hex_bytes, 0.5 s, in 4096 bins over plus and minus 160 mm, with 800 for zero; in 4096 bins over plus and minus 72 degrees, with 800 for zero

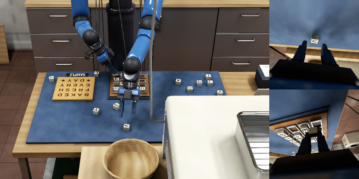R -95 1117 1725, 53 85 -2, 4 0 100, 23. L -27 1130 1372, -9 86 -51, 99 0 -17, 44. Base. Camera 1203, 0 58 81, 100 -1 0

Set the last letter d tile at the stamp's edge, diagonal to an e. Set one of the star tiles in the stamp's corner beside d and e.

7DD88581F7E18037C3FEA73D82888D7FE7F380188C800800800
